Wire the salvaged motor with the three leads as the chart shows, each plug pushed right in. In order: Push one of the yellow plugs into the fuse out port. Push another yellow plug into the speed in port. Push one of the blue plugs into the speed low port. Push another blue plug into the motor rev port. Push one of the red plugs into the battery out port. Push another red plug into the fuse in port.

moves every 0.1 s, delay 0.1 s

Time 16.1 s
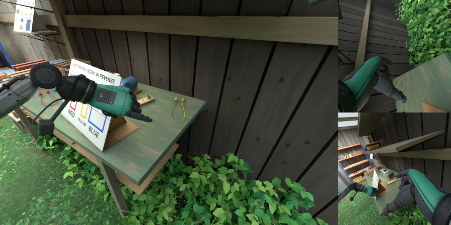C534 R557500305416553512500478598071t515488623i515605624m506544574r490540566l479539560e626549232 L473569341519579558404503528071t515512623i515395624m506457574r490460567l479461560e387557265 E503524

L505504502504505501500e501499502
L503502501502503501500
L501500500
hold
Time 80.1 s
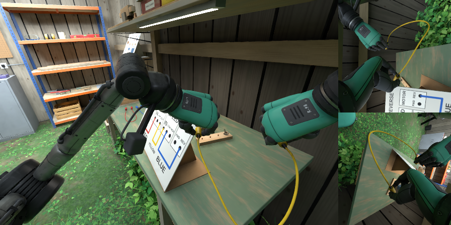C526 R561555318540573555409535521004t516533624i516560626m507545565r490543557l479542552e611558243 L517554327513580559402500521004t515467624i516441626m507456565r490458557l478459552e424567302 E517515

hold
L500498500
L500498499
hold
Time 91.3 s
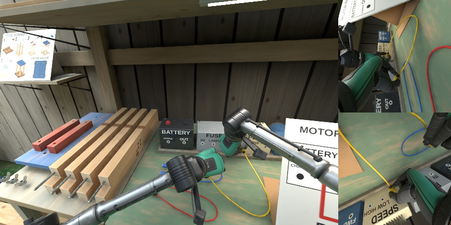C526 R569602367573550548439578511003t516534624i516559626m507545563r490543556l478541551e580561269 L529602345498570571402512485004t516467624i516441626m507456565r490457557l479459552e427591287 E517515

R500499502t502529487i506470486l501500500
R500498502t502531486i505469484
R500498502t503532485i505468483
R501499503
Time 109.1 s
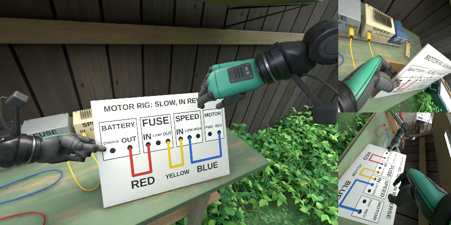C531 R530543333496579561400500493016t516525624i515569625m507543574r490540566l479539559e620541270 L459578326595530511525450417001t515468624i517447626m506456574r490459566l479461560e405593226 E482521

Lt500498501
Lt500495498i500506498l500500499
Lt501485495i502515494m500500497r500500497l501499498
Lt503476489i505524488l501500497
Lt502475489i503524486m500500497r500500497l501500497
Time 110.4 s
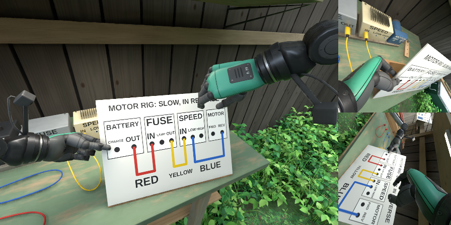C531 R530543333496579561400500493016t516525624i515569625m507543574r490540566l479539559e620541270 L463578328595530511525450417000t515464624i517453624m506456565r491460558l479460553e406594228 E482521

L534501514
L535501514m500499499r500499499l500499499
L535501514
L535501514
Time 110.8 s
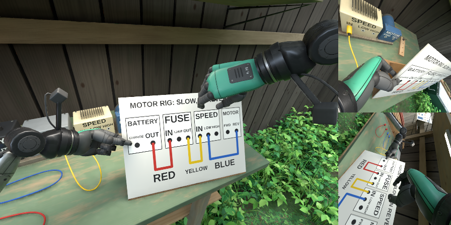C531 R530543333496579561400500493016t516525624i515569625m507543574r490540566l479539559e620541270 L477578333595529511525450417000t515465624i517453624m506455563r490458556l478459551e412594235 E482521

L535501514
L534501514
L534502514
L534501514e512492519
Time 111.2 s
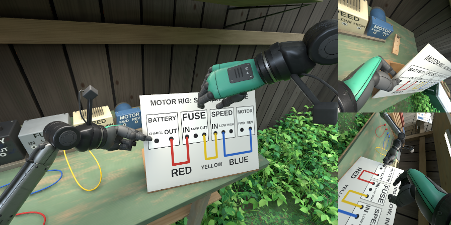C531 R530543333496579561400500493016t516525624i515569625m507543574r490540566l479539559e620541270 L492577339595529511525450417000t515465624i517453624m506455563r490458556l478458551e422594245 E482521

L535501514e504485520
L534501514e501481521
L534501514e503480521
L533501514e510484520
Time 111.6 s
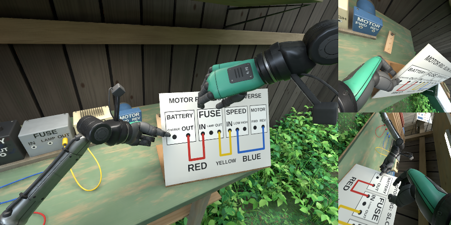C531 R530543333496579561400500493016t516525624i515569625m507543574r490540566l479539559e620541270 L505578344595529511525450417000t515465624i517453624m506455563r490458556l478458551e423589251 E482521

L534501514e519489518
L534502514
L534502514
L534502514
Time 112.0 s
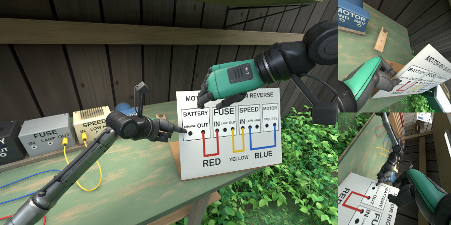C531 R530543333496579561400500493016t516525624i515569625m507543574r490540566l479539559e620541270 L519578350595529510524450417000t515465624i517453624m506455563r490458556l478458551e430583259 E482521

L531501512e523489514
L526501510e514486513
L516501507e506487510
L507501504500499500500
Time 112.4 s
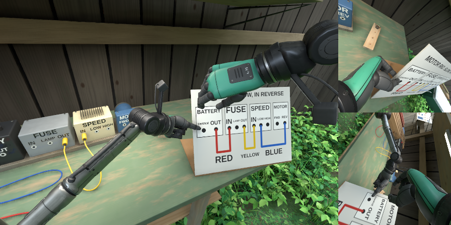C531 R530543333496579561400500493016t516525624i515569625m507543574r490540566l479539559e620541270 L531577354595529510524450417000t515465624i517453624m506455563r490458556l478458551e439577265 E482521

Lt505474489r500499499
hold
hold
Lt502486495i502512494
Lt499500500i500499500
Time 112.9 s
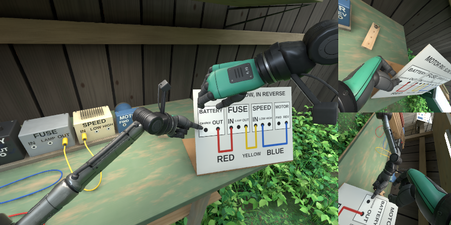C531 R530543333496579561400500493016t516525624i515569625m507543574r490540566l479539559e620541270 L532578355595529511525450417000t515465624i518453624m506455563r490457555l478458551e440577266 E482521

Lt500501500
Lt499502500i498499500
L500501500i499499500
Lt499502499i499498500
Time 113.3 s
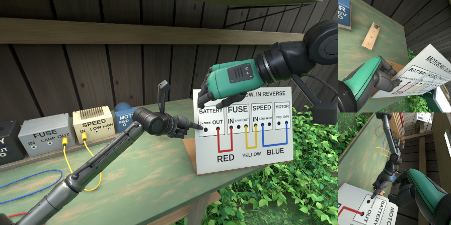C531 R530543333496579561400500493016t516525624i515569625m507543574r490540566l479539559e620540270 L532578355595529511525450417000t515468624i517451625m506455563r490457555l478458551e439577266 E482521

Lt500508500i498487501m500501504r500501502l500501503
Lt500514500i498482501r500502506
Lt500510500i498484500m500501507r500501504l501502506
Lt500503500i499491500r500501507
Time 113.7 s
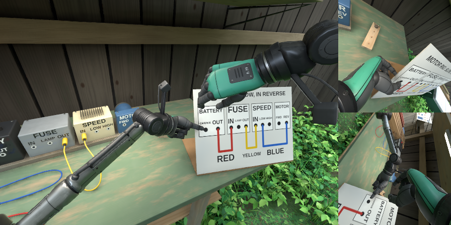C531 R530543333496579561400500493016t516525624i515569625m507543574r490540566l479539559e620540270 L532578355595529511525450417018t515479624i515435625m506456567r490459560l478460554e439577266 E482521

Lt500497500m500499504l500500503
Lt500496500m500500502r500501504l500500502
Lm500500502r500500502l500500502
Lm500500502
L493498499m500500502
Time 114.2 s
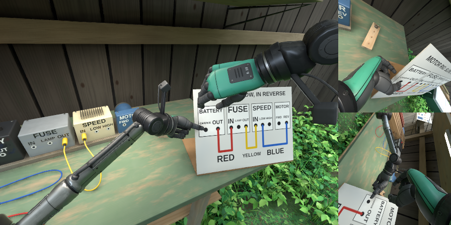C531 R530543333496579561400500493016t516525624i515569625m507543574r490540566l479539559e620540270 L532578355595529511525450417017t515476624i515431625m506456572r490460566l478460559e439577266 E482521

L481496496m500500502
R497501505500497500500 L471496492500501503500
R491503515500492500500 L466497489500504509500
R485506528500486500500 L466500488501507516500
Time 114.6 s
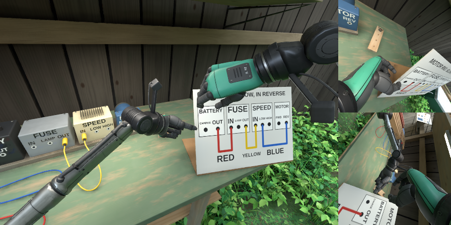C531 R529544336493579561401500488016t516525624i515569625m507543574r490540566l479539559e618545274 L521577352593535510526452416017t515476624i515431625m506456574r490460566l478460559e432578264 E482521

R480509538500480500500 L469503486502510523500
R475510543500477500500 L473506485503512529500e479475506
R470510544500475500500 L476506484503514532500
R465509539500475499500 L476507483502514532500
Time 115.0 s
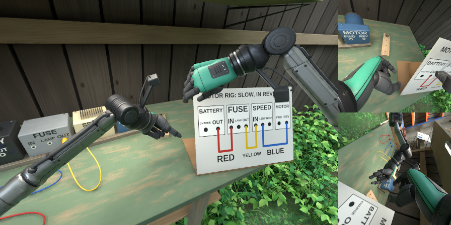C531 R520547350477579556407500462016t516525624i515569625m507543574r490540566l479539559e605555288 L510580346578562501529464411017t515476624i515431625m506456574r490460566l478460559e425572264 E482521

R459507532500476499500 L477508482502514532500
R453505523500478500500 L477508483503514532500
R449502514500479500500 L478507484503514532500
R447501508501480500500 L479507486502513532500
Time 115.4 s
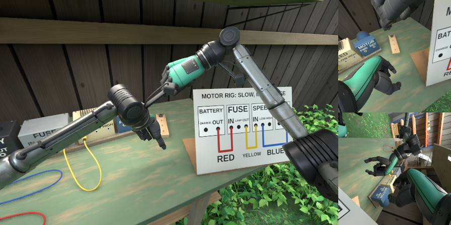C531 R502551362460580544426499433016t516525624i515569625m507543574r490540566l479539559e581556303 L499585339542590492524481405017t515476624i515431625m506456574r490460566l478460559e420562267 E482521

R447500506501481500500 L479507488502513532500e499476506
R450500505500483500500 L479507489503513532500
R455500505500485500500 L478507491503513532500
R463500504500488500500 L478507491502513531500
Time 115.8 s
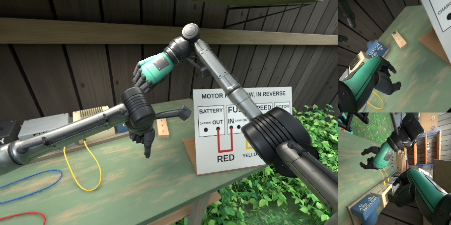C531 R478551364449580530449499414016t516525624i515569625m507543574r490540566l479539559e552546310 L487589334491599494510495401017t515476624i515431625m506456574r490460566l478460559e420552270 E482521

R473500503501491500500 L478507491502513531500
R484500502501495500500 L480508490503512530500
R493500501 L482508491503511528500e501486502
L485506493502509523500
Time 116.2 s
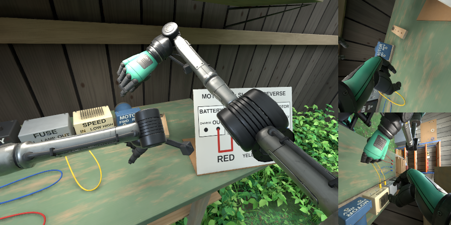C531 R470552365446580526457500410016t516525624i515569625m507543574r490540566l479539559e542539309 L478592331454589502496500400017t515476624i515431625m506456574r490460566l478460559e420548270 E482521

R501499500500500500500 L488504495501507517500
L493503496500505511500
hold
L499500499
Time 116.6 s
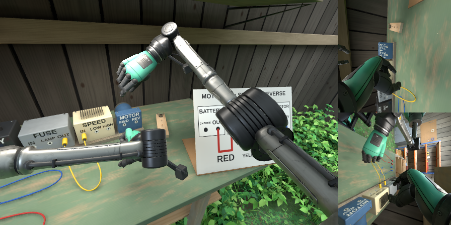C531 R470552365446580526457500410016t516525624i515569625m507543574r490540566l479539559e541539309 L472593330436576508486499401017t515476624i515431625m506456574r490460566l478460559e420544271 E482521

L500500500
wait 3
L501500500
hold
hold
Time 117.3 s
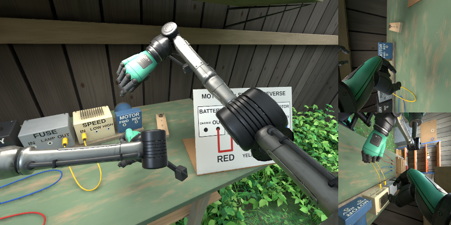C531 R470552365446580526457500410016t516525624i515569625m507543574r490540566l479539559e541539309 L473593330436576508486499401017t515476624i515431625m506456574r490460566l478460559e421544271 E482521

hold
B500500503
B502502512
B503505525
B505508539
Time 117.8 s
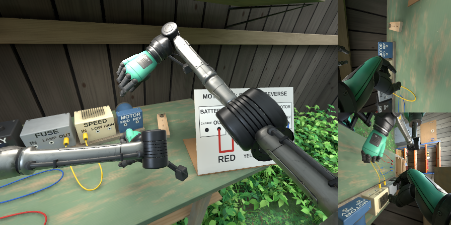C531 R470551365446580526456500410016t516525624i515569625m507543574r490540566l479539559e541539309 L472593330436576508486499401017t515476624i515431625m506456574r490460566l478460559e420544271 E482521

B506511551
B507513561
B508515569
B508516575
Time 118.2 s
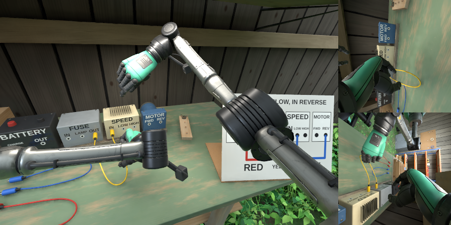C531 R470552365446580526457500410016t516525624i515569625m507543574r490540566l479539559e538539310 L473593330436576508486499401017t515476624i515431625m506456574r490460566l478460559e418544269 E482521

B509517579
B509517580
B509516577
B508515572
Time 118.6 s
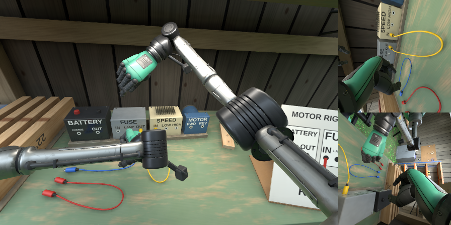C531 R470552365446580526457500410016t516525624i515569625m507543574r490540566l479539559e541539309 L473593330436577508486499401017t515476624i515431625m506456574r490460566l478460559e421544271 E482521

B507514565
B506512556
B505510544
B504507531
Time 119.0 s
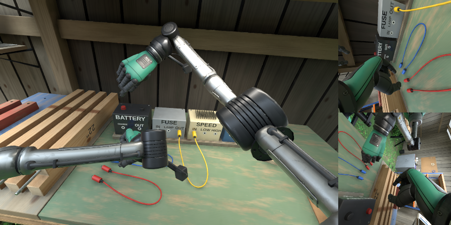C531 R470552365446580526457500410016t516525624i515569625m507543574r490540566l479539559e540539310 L473593330436577508486499401017t515476624i515431625m506456574r490460566l478460559e420544270 E482521

B502504517
hold
hold
R501499499
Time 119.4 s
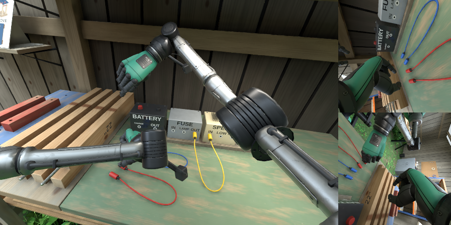C531 R470552365446580526456500410016t516525624i515569625m507543574r490540566l479539559e542539309 L473593330436577508486499401017t515476624i515431625m506456574r490460566l478460559e421544271 E482521

hold
hold
hold
hold
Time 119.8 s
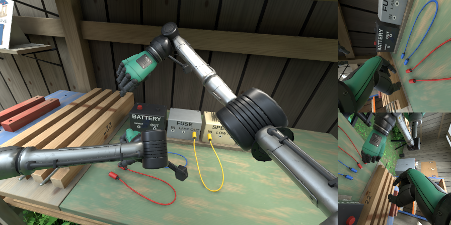C531 R470552365446580526456500410016t516525624i515569625m507543574r490540566l479539559e541539309 L473593330436577508486499401017t515476624i515431625m506456574r490460566l478460559e421544271 E482521

L502507511
L502514523
L503521531
L503522534501501500500
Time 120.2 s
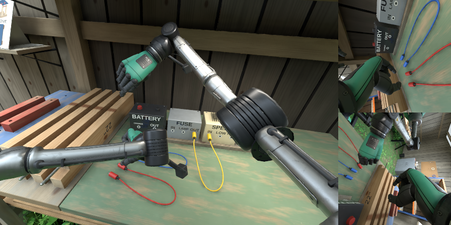C531 R470551365446580526456500410016t516525624i515569625m507543574r490540566l479539559e541539309 L473596335436576508487499401017t515476624i515431625m506456574r490460566l478460559e423546272 E482521

L503522528
L502520520
L501519510
L500518504e504506500
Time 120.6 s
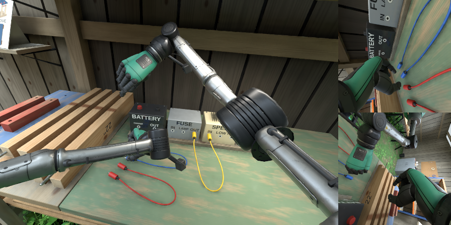C531 R470552365446580526456500410016t516525624i515569625m507543574r490540566l479539559e541539309 L474605346436576508486499401017t515476624i515431625m506456574r490460566l478460559e430550273 E482521

L500517501e502505500
L500516500e502506499
L500510500
L500503500
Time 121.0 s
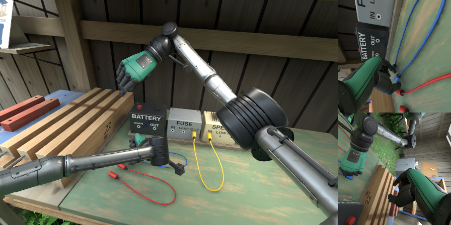C531 R470551365446580526456500410016t516525624i515569625m507543574r490540566l479539559e541539309 L475612347436576509486499401017t515476624i515431625m506456574r490460566l478460559e432553273 E482521

hold
Lt501500501
Lt501499501i501502500
L500501500t501496500i501505500
L500501501t501495500
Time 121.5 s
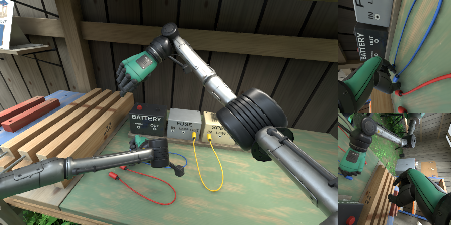C531 R470552365446580526456500410016t516525624i515569625m507543574r490540566l479539559e541539309 L475613347436576509486500401016t514475625i515432625m506456574r490460566l478460559e432553274 E482521

L500501501t501494500i501505500
L500500500i501506500
Lt501495500i501506500
Lt500495500i501507500
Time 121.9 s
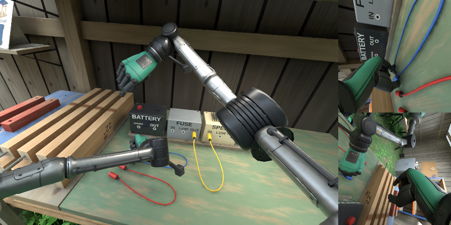C531 R470552365446580526457500410016t516525624i515569625m507543574r490540566l479539559e541539309 L475612348436576509486500401007t515469625i515436626m506456574r490460566l478460559e432553273 E482521

Lt500495500i501508500
Lt500495500i501508499
Lt500497499i501507498
Lt501491497i502512496m500500498r500500498l501500499
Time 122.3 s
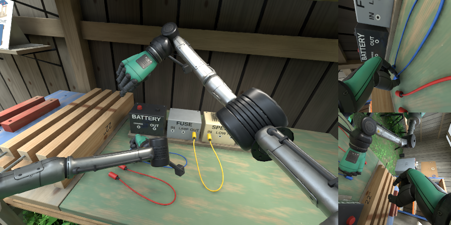C531 R470552365446580526457500410016t516525624i515569625m507543574r490540566l479539559e541539309 L475612348436576510485500401003t515466625i515439627m506456574r490460566l478460559e432553274 E482521

Lt502486495i503516494m500500497r500500497l501500497
Lt502485495i503516494m500500497
Lt501484495i503517494m500500497r500500497l500500498
Lm500500497r500500497l500500498
Lm500500497l500499498
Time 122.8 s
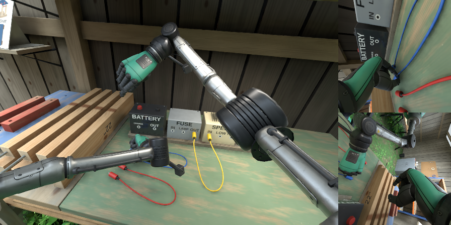C531 R470552365446580526457500410016t516525624i515569625m507543574r490540566l479539559e541539309 L475612348436576509485500401002t515465624i516440626m507456570r490460562l479460556e432553273 E482521

L499500499m500500497r500500497l501499498
L499491498
R500502500 L498483495t502485495m500500497r500499497l500499498
R501510497 L495480488t501487496i502515495m500500497l500500498
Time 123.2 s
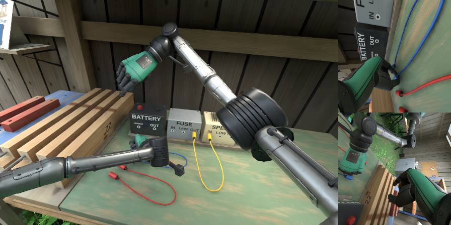C531 R470552365446580526456500410016t516525624i515569625m507543574r490540566l479539559e541539309 L475611347436576509485500401002t515465625i516440626m507456567r490460559l479459554e432553273 E482521

R503522495 L492485478t501492498i501511497m500500497l500500498
R505535493 L488489467500500500500i502510497m500499498r499499499l500500499
R506543492 L486492460t501490497i502511497e470494489
R507548491 L485494459t501488496i502513496r499499499l500499500e472494489
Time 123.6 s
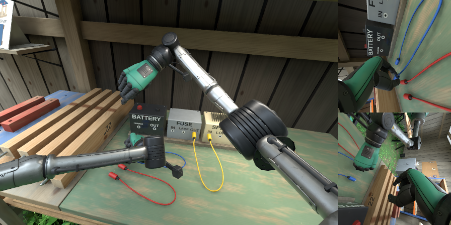C531 R471562363446580526456500410016t516525624i515569625m507543574r490540566l479539559e548551309 L471605337437577510485500401003t515466625i516440626m507455564r490459557l479459551e420549270 E482521

R507549491 L486495462t501486495i502514495r500499499e476495489
R507551490500500501500 L489496470t501485495i502516495
R507548491 L492497479t502484495i503517494m500500499r500499499
R506544492 L496499488
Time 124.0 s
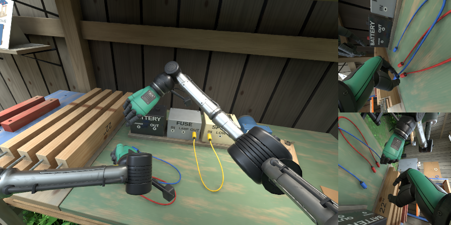C531 R474583359446580526456500410016t516525624i515569625m507543574r490540566l479539559e555565306 L466603323437577510485501401003t515465624i515440626m507455563r490458556l478458551e412548266 E482521

R505537493 Lt501489497i502512496l500500499
R504529494 Lt501493498i501509497
R503520496 Lt501492498m500500501r500500501l500501501
R502510498 Lm500501502
